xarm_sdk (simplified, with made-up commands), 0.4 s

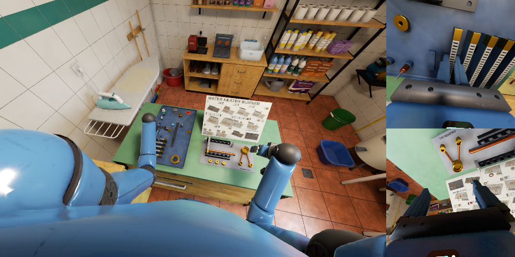R 442 -266 1106, 43 -6 -90, 14 99 0, 94. L 495 369 916, 0 0 -100, -100 -5 0, 11. Base. Camera 100 16 1718, 55 13 -82, 23 -97 0
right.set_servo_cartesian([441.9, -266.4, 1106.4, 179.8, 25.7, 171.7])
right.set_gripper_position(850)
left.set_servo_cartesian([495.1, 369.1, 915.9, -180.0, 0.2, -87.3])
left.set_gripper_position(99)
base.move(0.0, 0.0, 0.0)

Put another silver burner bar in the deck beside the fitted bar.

right.set_servo_cartesian([441.8, -266.4, 1106.5, 179.8, 25.7, 171.7])
left.set_servo_cartesian([496.2, 351.4, 976.2, -180.3, 0.1, -91.2])
left.set_gripper_position(0)
base.move(0.0, 0.1, 0.0)
